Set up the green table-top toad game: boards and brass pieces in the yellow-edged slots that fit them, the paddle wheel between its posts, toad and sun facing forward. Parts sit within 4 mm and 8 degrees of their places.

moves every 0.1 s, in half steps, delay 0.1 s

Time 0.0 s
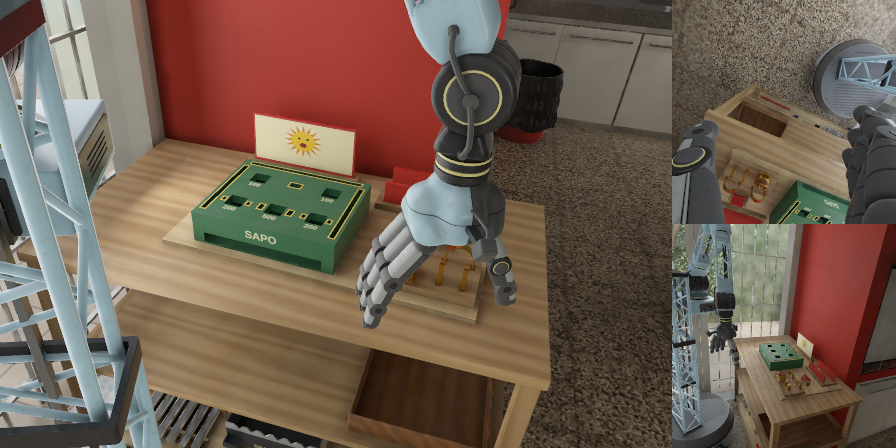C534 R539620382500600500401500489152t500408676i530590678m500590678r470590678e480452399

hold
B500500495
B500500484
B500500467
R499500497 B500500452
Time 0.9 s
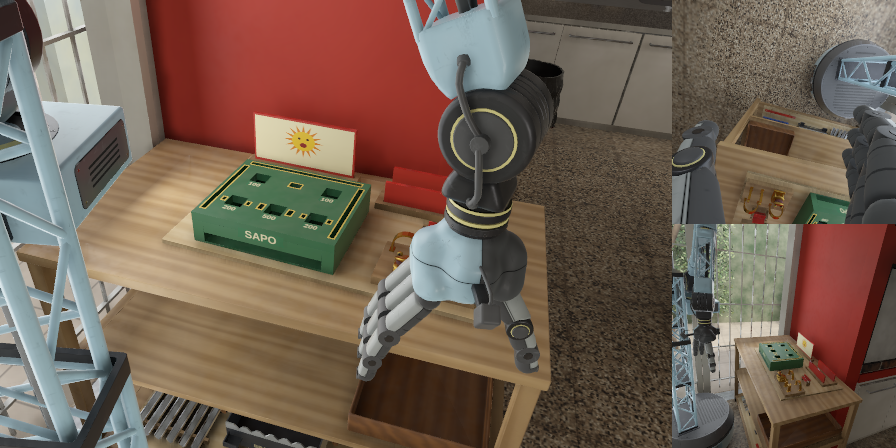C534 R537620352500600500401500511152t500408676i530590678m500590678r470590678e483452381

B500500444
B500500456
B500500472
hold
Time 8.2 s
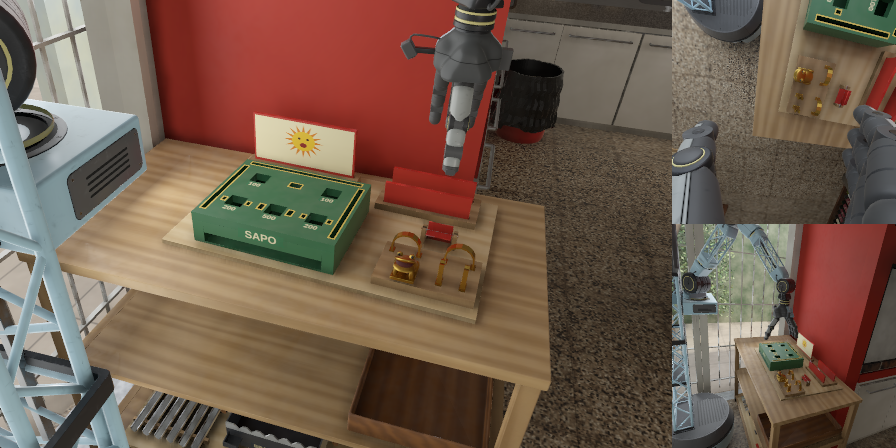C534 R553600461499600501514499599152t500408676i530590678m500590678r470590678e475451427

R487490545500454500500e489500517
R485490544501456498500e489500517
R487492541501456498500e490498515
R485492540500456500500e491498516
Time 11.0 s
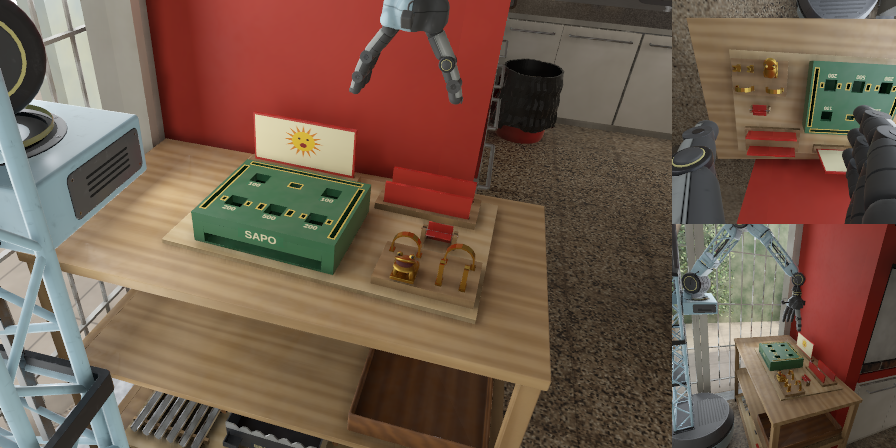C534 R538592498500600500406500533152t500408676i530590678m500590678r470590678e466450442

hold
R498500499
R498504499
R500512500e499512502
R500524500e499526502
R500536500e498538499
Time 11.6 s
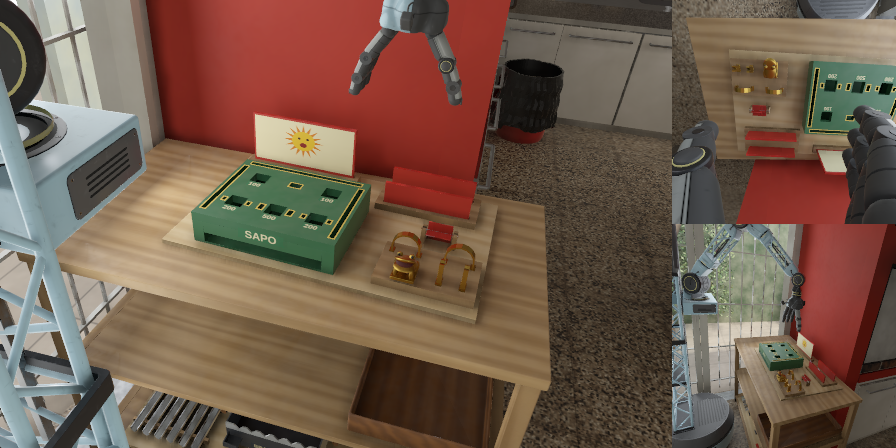C534 R538594498500600500406500533152t500408676i530590678m500590678r470590678e466453442

R500544500e500544500
R500554500e504548502
R500552500e504548502
R500550500e502546501
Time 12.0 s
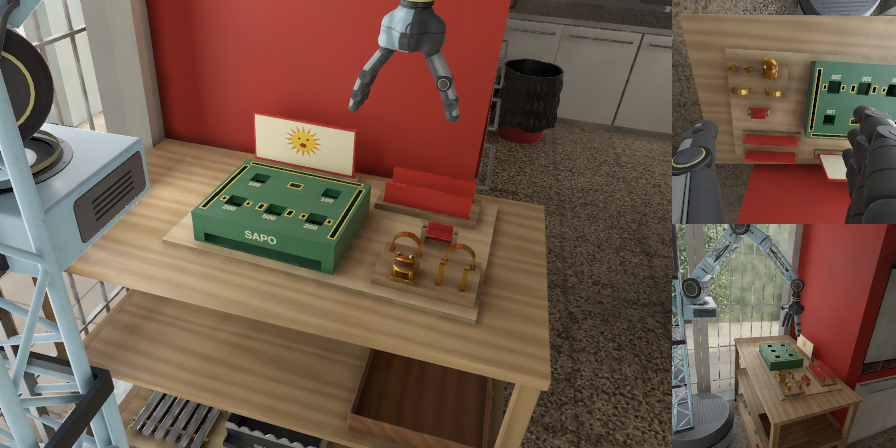C534 R538604498500600500406500533152t500408676i530590678m500590678r470590678e466463442

R500542500e498544499
R500544500e500544500
R500542500e500542500
R500540500e500540500
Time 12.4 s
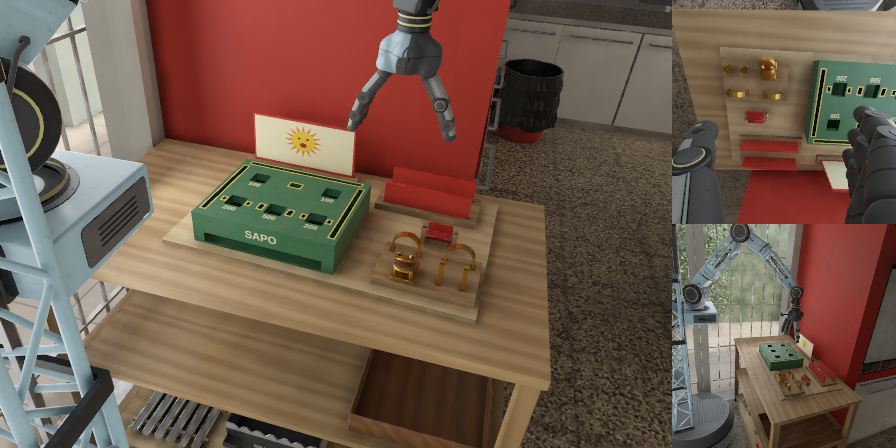C534 R538613498500600500406500533152t500408676i530590678m500590678r470590678e466472442

R500540500e500540500
R500538500e498540499
R500540500e498542499
R500542500e500544500
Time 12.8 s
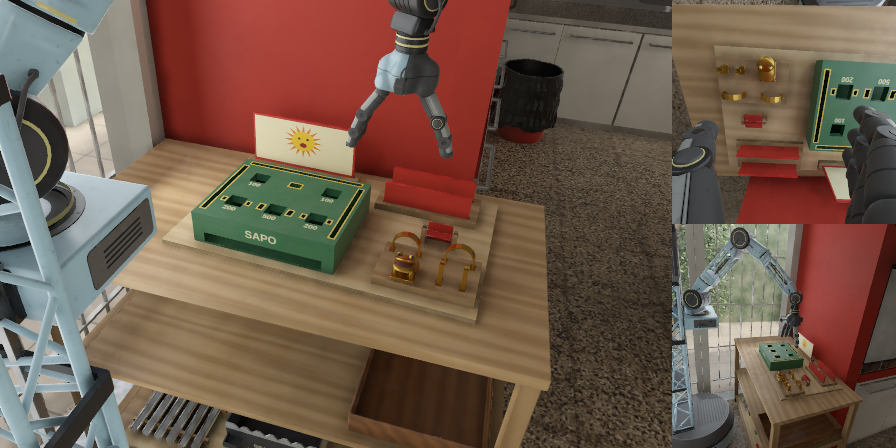C534 R538622498500600500406500533152t500408676i530590678m500590678r470590678e466480442

R498542499e500544500
R500544500e500544500
R500542500e500544500
R500542500e500544500
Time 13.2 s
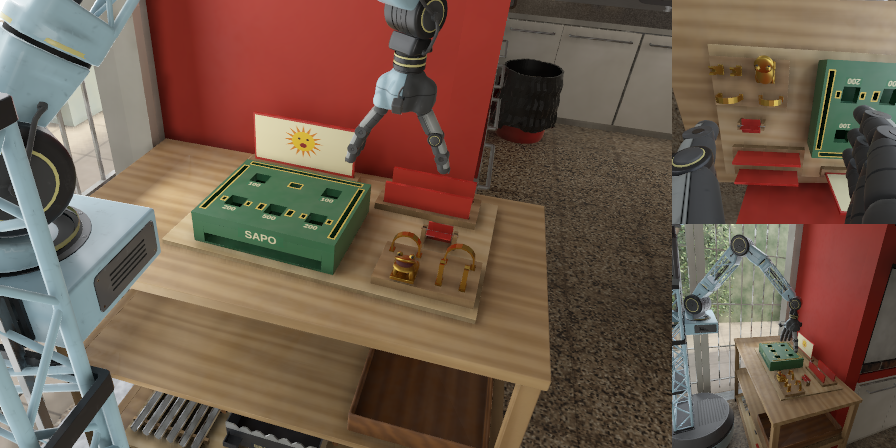C534 R538631498500600500406500533152t500408676i530590678m500590678r470590678e466489442

R500536500e496540498
R498528499e496536495
R500516500e497522496
Re500508500
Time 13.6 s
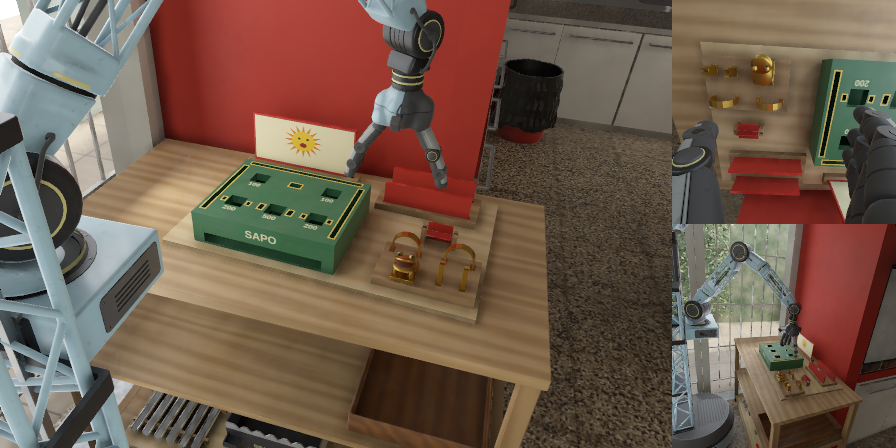C534 R538638498500600500406500533152t500408676i530590678m500590678r470590678e465496441

R500500500
hold
hold
hold
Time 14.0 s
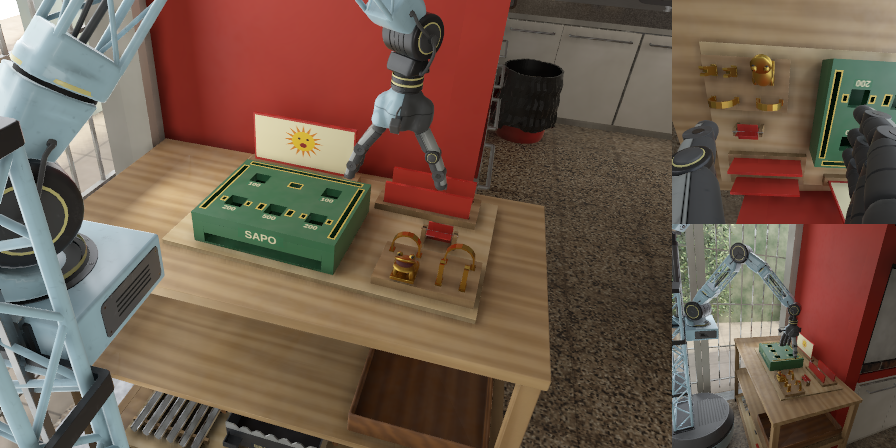C534 R538638498500600500406500533152t500408676i530590678m500590678r470590678e465496442

R504512500t500503500i500497500m500497500r500497500
R509524500t500507500i500493500m500493500r500493500
R517540502t500510500i500490500m500490500r500490500
R523552504t500511500i500490500m500490500r500490500
R529570505t500509499i500490499m500490499r500490499
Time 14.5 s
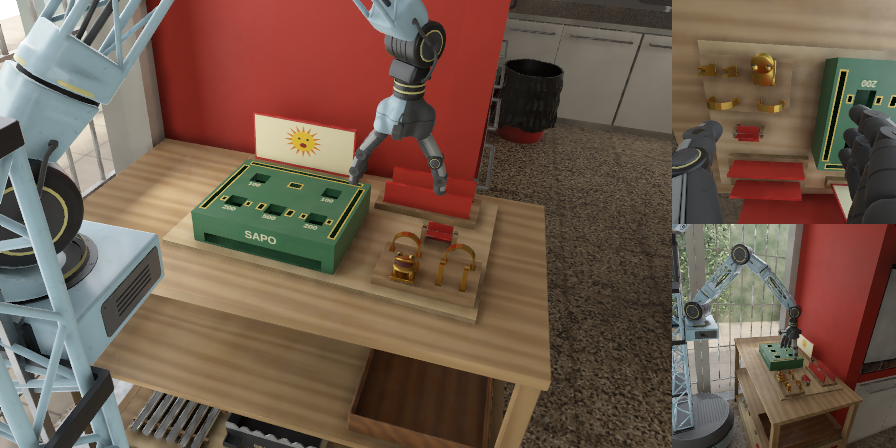C534 R540643498500600500406500533142t500416677i530581679m500581679r470581679e470501444

R531580506t500508499i500490499m500490499r500490499
R531580506t500506500i500489500m500489500r500489500
R526574503t500506500i500489500m500489500r500489500
R520560502t500507500i500489500m500489500r500489500
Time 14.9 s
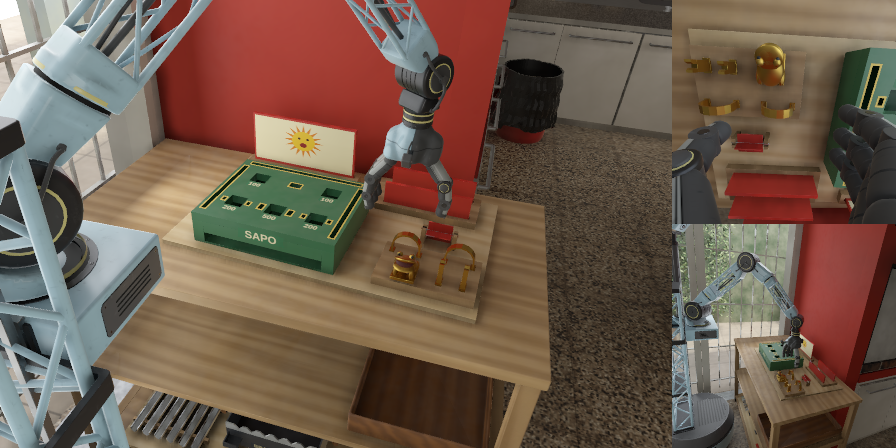C534 R546659499500600500406500533121t500425676i530569678m500569678r470569678e480511449

R512548502t500508500i500489500m500489500r500489500
R506532501t500508499i500489500m500489500r500489500
R502520501t500509499i500495500m500495500r500495500
R500510500t500509500i500495500m500495500r500495500
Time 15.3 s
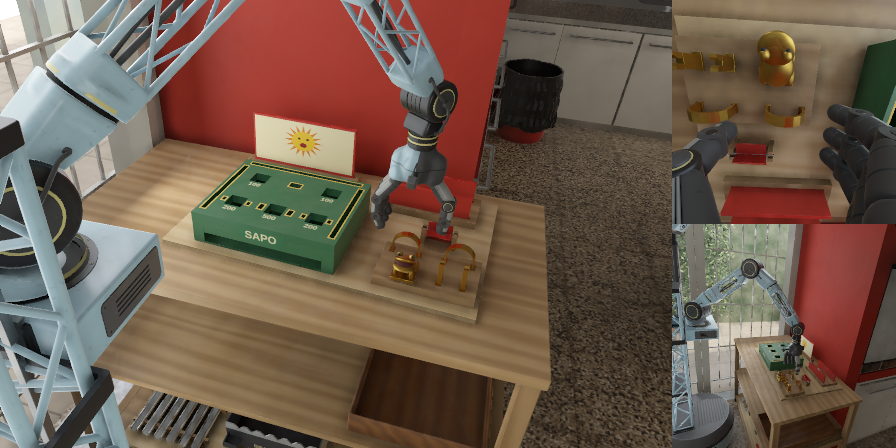C534 R549669499500600500406500533099t500433676i530556678m500556678r470556678e483516451

Rt500510500i500497500m500497500r500497500
Rt500501500i500498500m500498500r500498500
Rt500510500i500493500m500493500r500493500
Rt500501500i500499500m500499500r500499500
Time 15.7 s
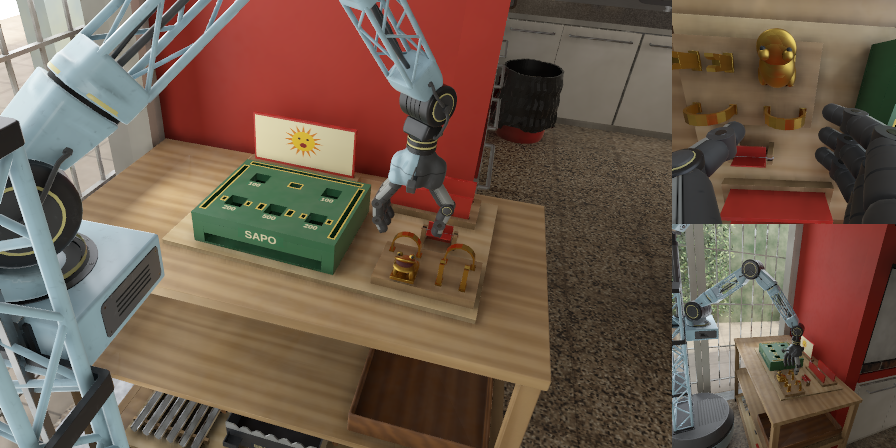C534 R549669499500600500406500533089t500441676i530553678m500553678r470553678e483517451

Rt500504500
R500506500t500502500
R498518499
R498532499
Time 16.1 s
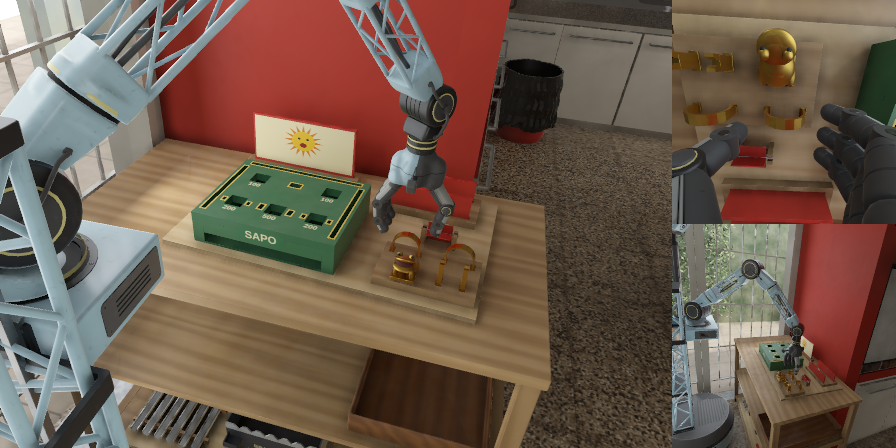C534 R549670499500600500406500533084t500444676i530551678m500551678r470551678e484517451

R499542497e512524516
R501546498e512528516
R500540500e512524511
R499532502e511520508
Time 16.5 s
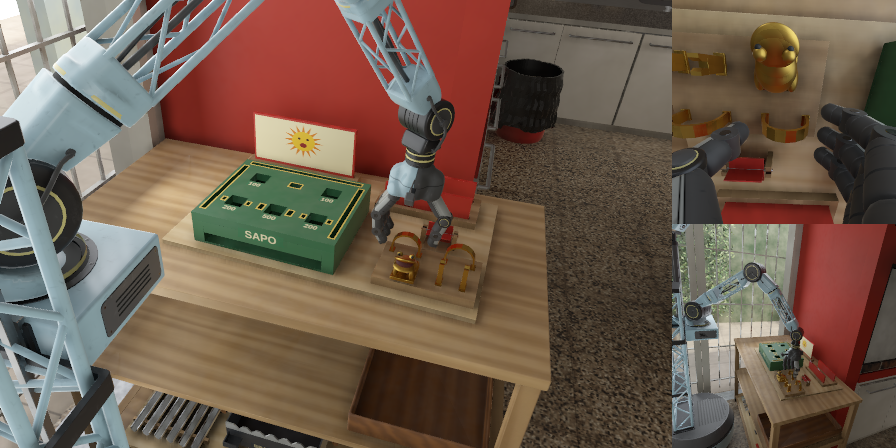C534 R549679499500600500406500533083t500445676i530551678m500551678r470551678e487523454

R500520500e506512506
R498512499
hold
hold
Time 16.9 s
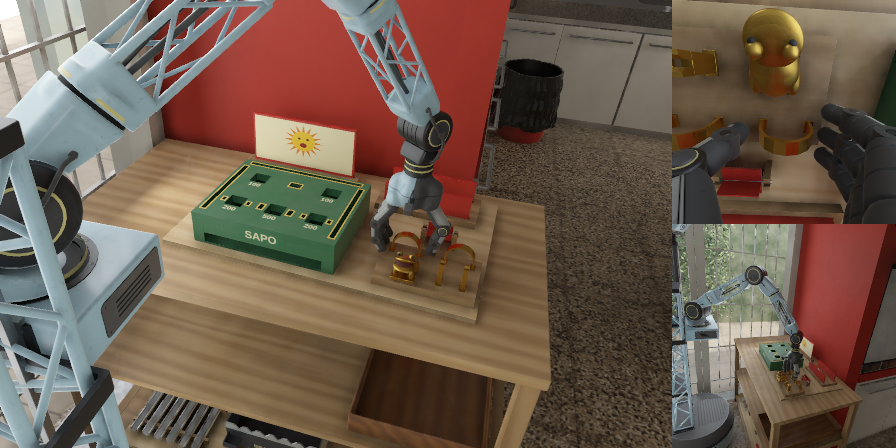C534 R549683499500600500406500533083t500445676i530551678m500551678r470551678e487524455

hold
Rt500503500i500496500m500496500r500496500
Rt500507500i500493500m500493500r500493500
Rt500510500i500490500m500490500r500490500
Rt500512500i500490500m500490500r500490500
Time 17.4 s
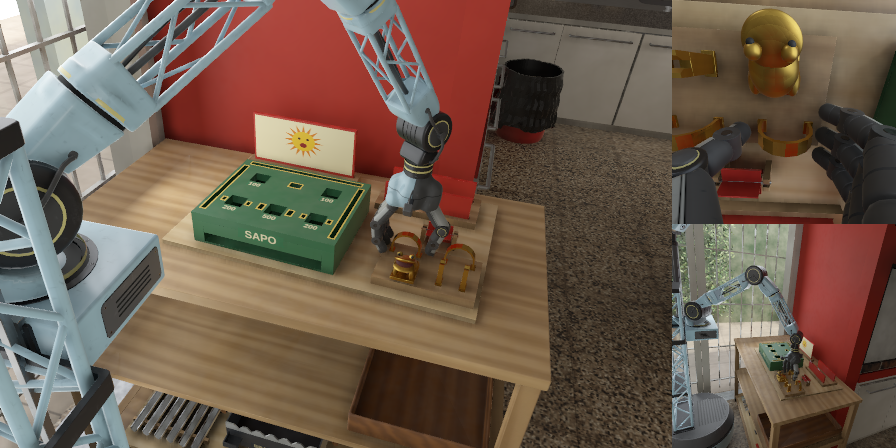C534 R549682499500600500406500533072t500450676i530546678m500546678r470546678e487524455

Rt500503500i500499500m500499500r500499500
Rt500505499i500498500m500498500r500498500
Rt500509498i500497499m500495499r500497499
Rt500513497i500494499m500493499r500494499
R500494500t500511498
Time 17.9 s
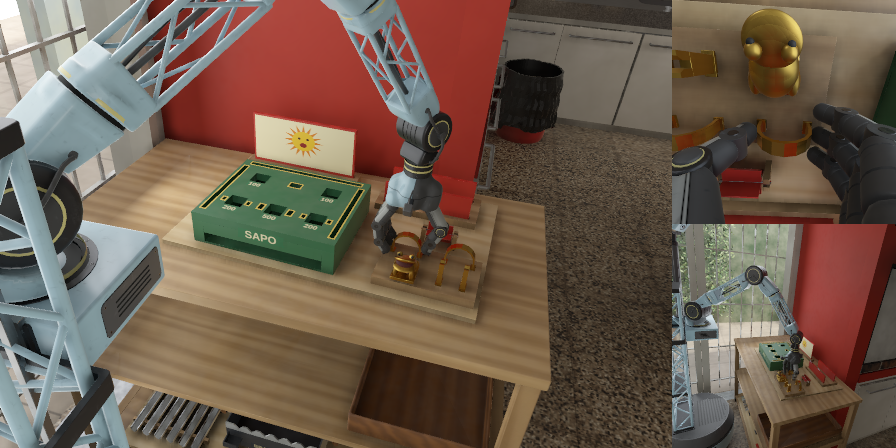C534 R549683499500600500406500533062t500457675i530540678m500543678r470540678e487524455

R500482500t500513498i500492500m500488499r500492500
R500466500m500485498
R497452501t500510499i500495500r500495500
R489438503t500506500i500499500m500487499r500499500
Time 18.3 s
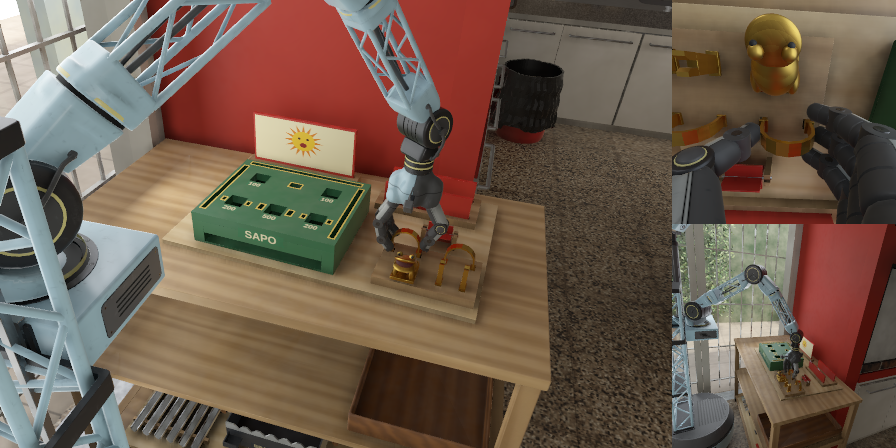C534 R549678499500600500406500533060t500461675i530533677m500545678r470533677e485521454

R476424507t500503500i500502500m500489499r500502500
R454420513t500502500i500503500m500490499r500503500
R429428518t500502500m500491499
R410444523t500502500i500503501m500492499r500503501
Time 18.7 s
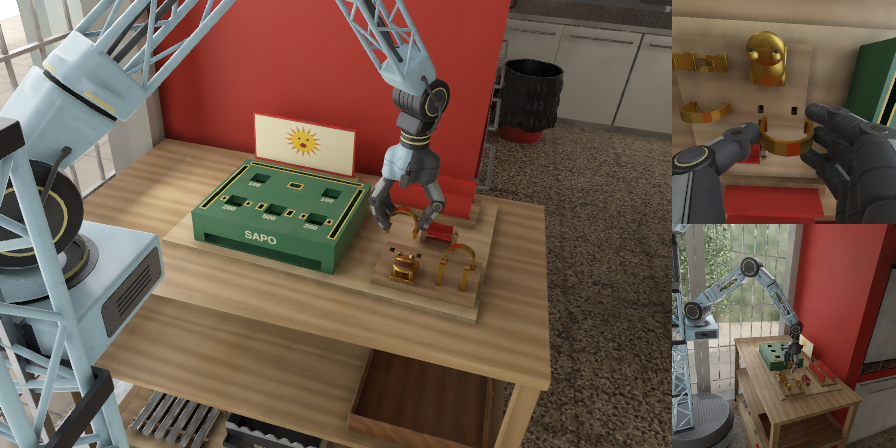C534 R542663501500600500406500533061t500459676i530534677m500544679r470534677e476509451

R399460527t500502499e430452507
R393472528t500502499m500493499e432460511
R392482527t500502499i500501500r500501500e437466511
R392488527e440470510
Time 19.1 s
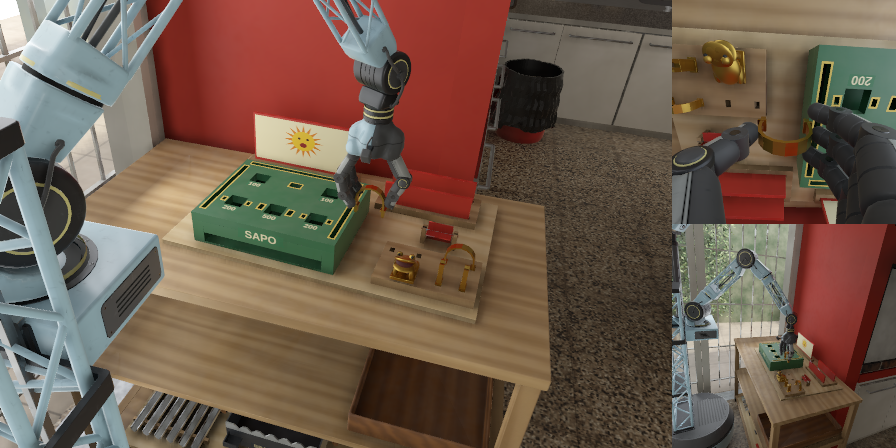C534 R521655506501600500406500533062t500457676i530536678m500543679r470536678e461500452

R390492526t500505500i500500499m500493499r500500499e443476512
R390496531t500506499i500499499m500492499r500499499e443478512
R389498528t500508499i500498500r500498500e444482515
R391500529m500491499
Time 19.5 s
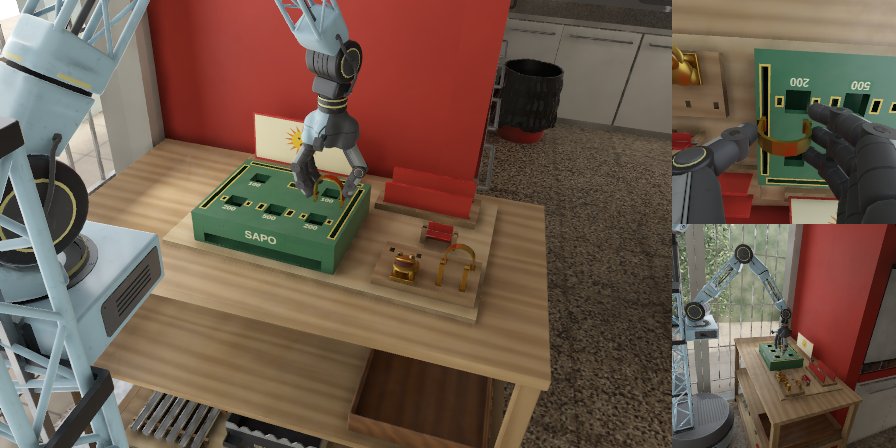C534 R498654512501600500406500533062t500457676i530536677m500542679r470536677e449495454

R391500529t500507499
R391500529t500505499m500492499
R391500529t500504499i500501500m500493499r500501500
R393502528t500503500
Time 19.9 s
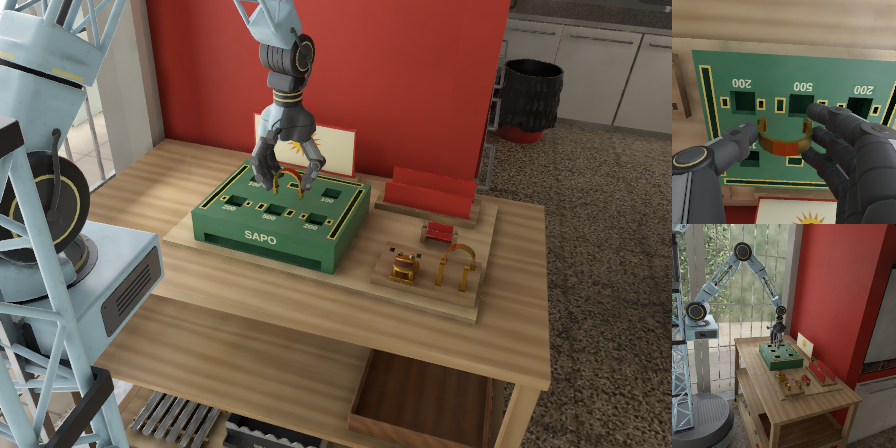C534 R475654518500600500406500533061t500458676i530534678m500543679r470534678e438492457

R399506527t500502500i500502500r500502500
R412510523499500502500m500494499
R431516517
R453520511t500505499m500493499
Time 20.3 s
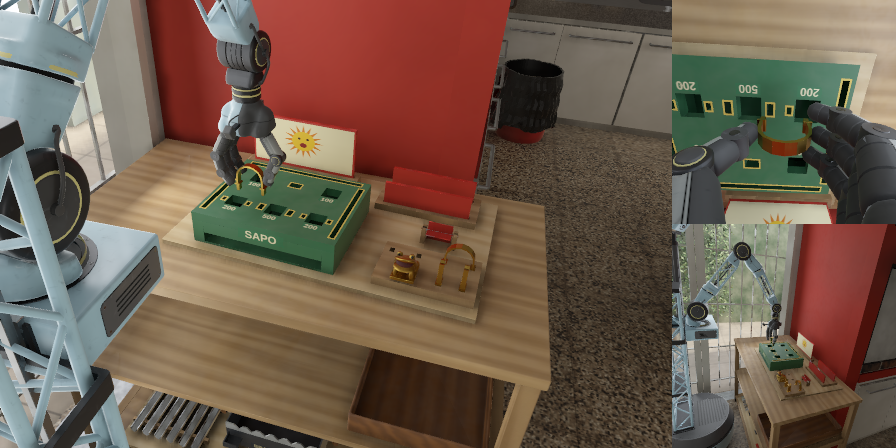C534 R455656523500600500406500533062t500457676i530536678m500542679r470536678e429492461

R474520506t500506499i500499500r500499500
R490514501m500492499
R497506501
Rm500493499
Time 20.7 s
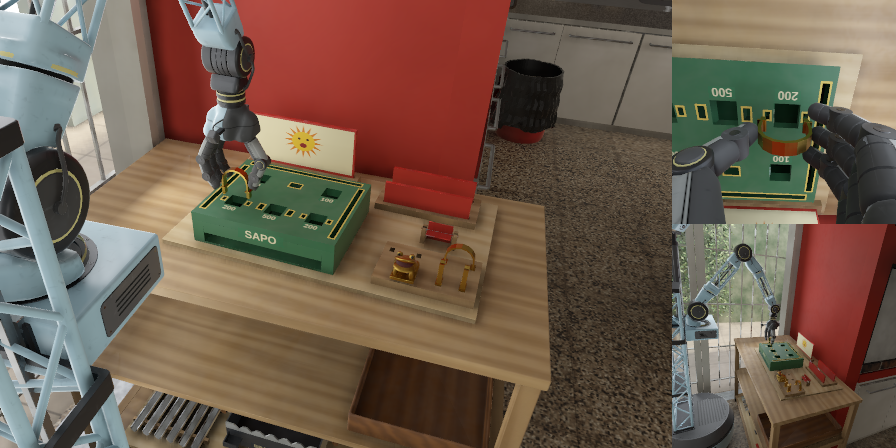C534 R450660524500600499406500533061t500457676i530536678m500542679r470536678e428494463

Rt500505499
hold
Rt500504499
hold
R503498499
hold
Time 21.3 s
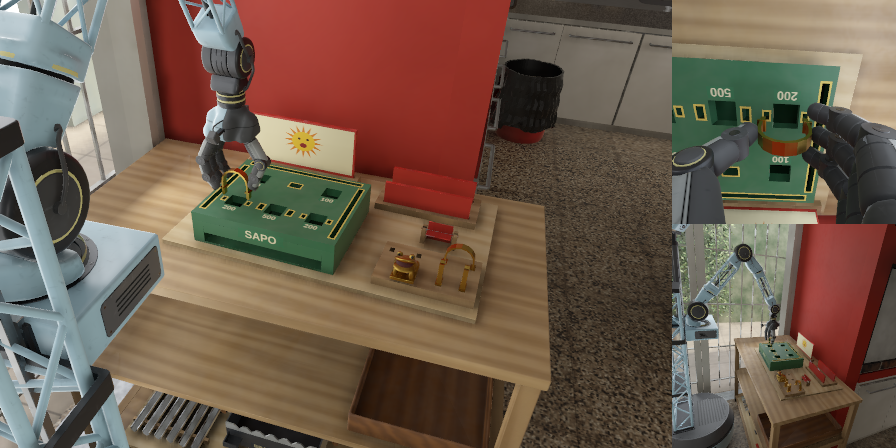C534 R450659524499600499406500533062t500457676i530535678m500542679r470535678e429494463

Rt500505500
hold
hold
R496508500t500505499e491504509
R493514501t500504499
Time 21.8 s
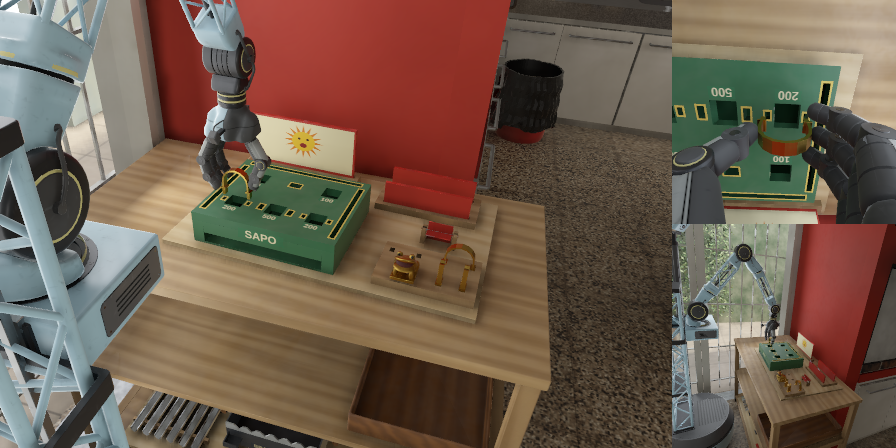C534 R450659524499600500406500533062t500457676i530535678m500542679r470535678e428494463

R493516501i500501500r500501500
R500512500
R501510498
R500512500
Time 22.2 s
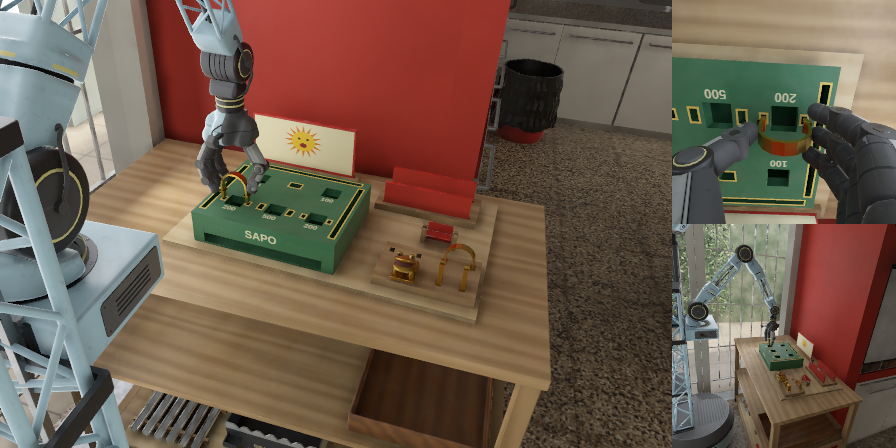C534 R449663524499600499406500533062t500457676i530536678m500542679r470536678e428496466

R500512500t500505499i500499500r500499500
R500514500t500506499m500492499
R500514500
R500516500
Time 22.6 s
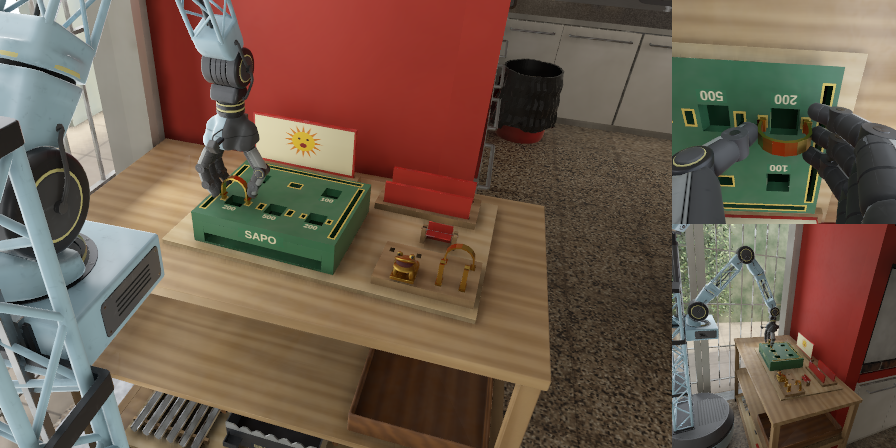C534 R449665524499600499406500533061t500457676i530536678m500542679r470536678e428497467

R501510498t500505499m500493499
R501504498
Rt500504500
hold
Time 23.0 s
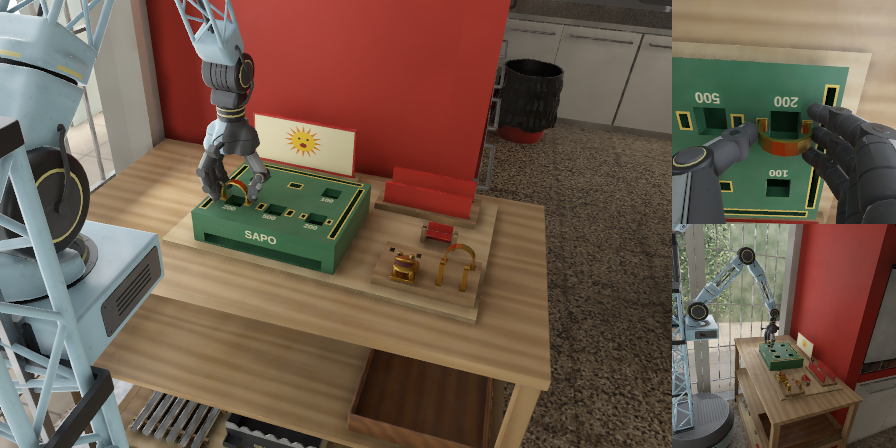C534 R449667524499600499406500533061t500458676i530535678m500542679r470535678e429498468

Rt500503500m500495499
Rt500501500m500498500
R500498500t500500499m500501500
R500496500t500499500i500501500r500501500
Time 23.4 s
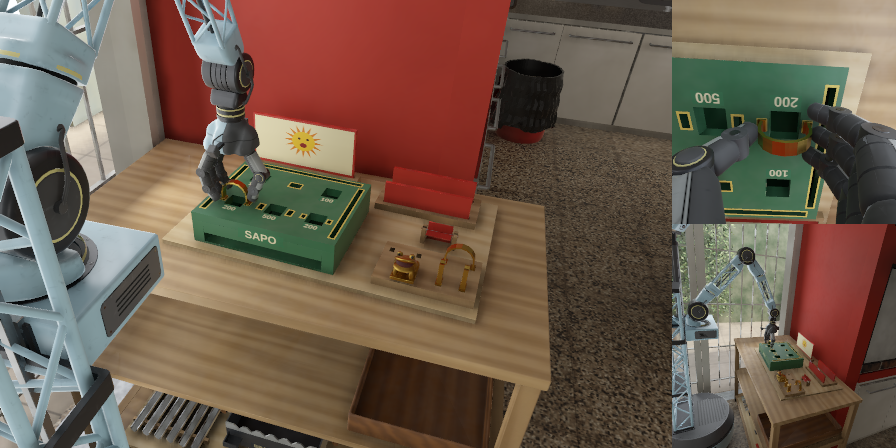C534 R449667524500600499406500533063t500457676i530535678m500543679r470535678e429498468

R500490500i500502500m500501500r500502500
R500480500t500499500m500501500
R500468500t500497500i500504500m500503500r500504500
R500452500t500493500i500510500m500506500r500510500
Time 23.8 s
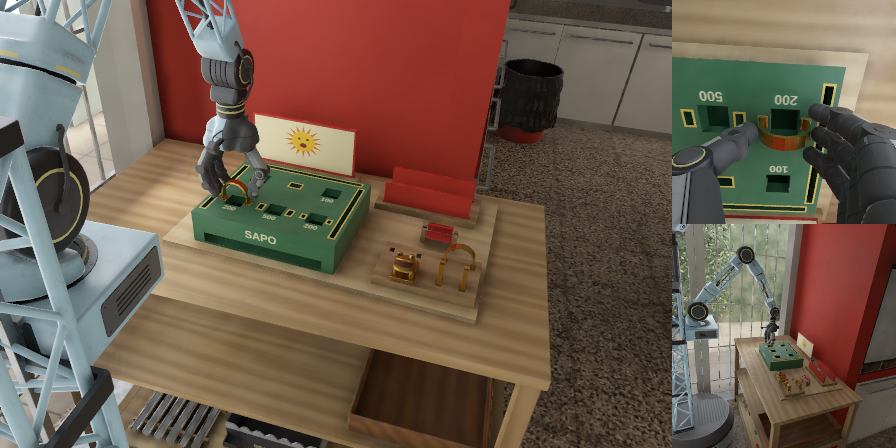C534 R449664524500600500406500533065t500456676i530537678m500544679r470537678e429497467

R503438499t500490500i500513500m500509500r500513500
R515438494t500491500i500512500m500508499r500512500
R533450490t500495500i500508500m500505499r500508500
R559468484m500501500
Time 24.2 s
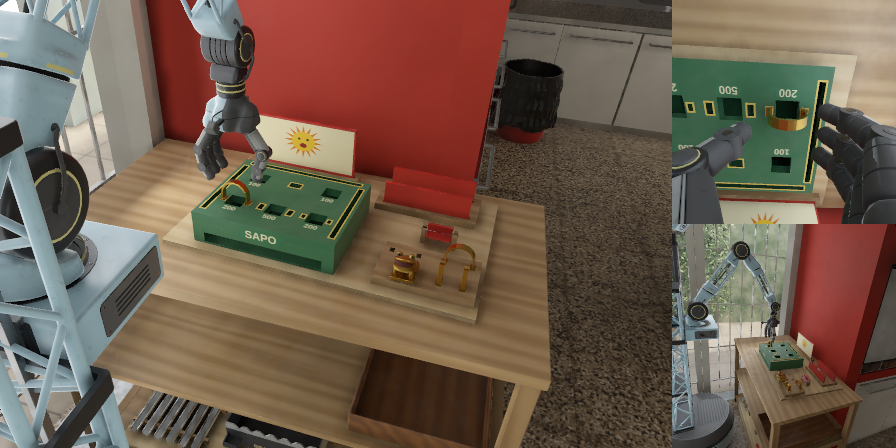C534 R453651523500600500406500533083t500447676i530550678m500553678r470550678e428490457

R580484478t500499500m500499500
R599498474
R605510471
R608514470e551516498
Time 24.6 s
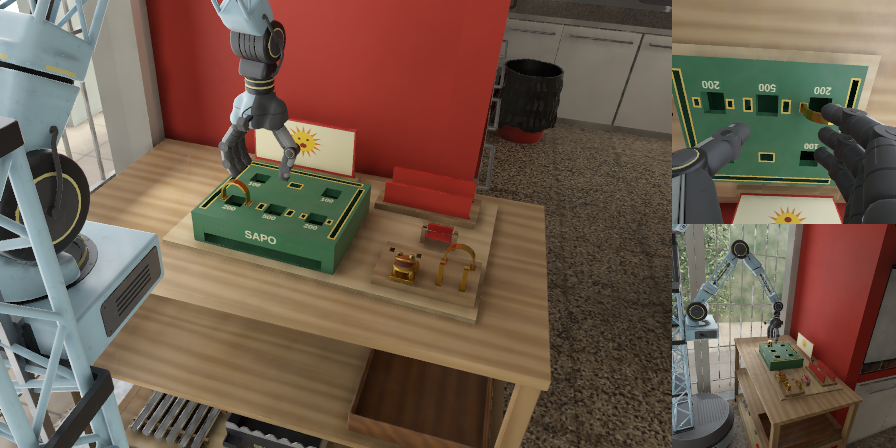C534 R469650519499600500406500533083t500446676i530552678m500552678r470552678e434490455

R606514469
R605512471
R608514470
R608514470
